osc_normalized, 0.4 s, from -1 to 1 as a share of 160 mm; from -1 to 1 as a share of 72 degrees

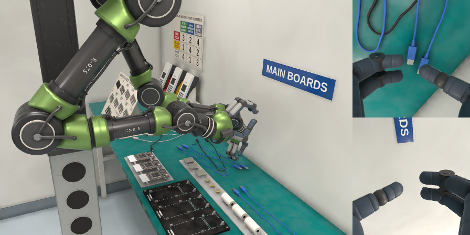R 392 -232 1218, 98 -4 19, -19 0 98, 20, tips 0 -19 129, 12 18 131, -12 19 131. L 582 118 854, -1 0 -100, 92 40 0, 18, tips 0 19 129, 12 -17 130, -12 -17 130. Base. Camera -146 -931 1557, 35 86 -38, 92 -38 0

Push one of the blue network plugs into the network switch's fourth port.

[0.000, 0.000, 0.000, 0.000, 0.000, 0.000, 0.67, 0.000, 0.000, 0.000, 0.000, 0.000, 0.000, 0.000, 0.000, 0.000, 0.005, 0.009, -0.240, -0.001, 0.001, -0.009, 0.70, 0.000, 0.000, 0.000, 0.000, 0.000, 0.000, 0.000, 0.000, 0.000, 0.000, 0.000, 0.000]
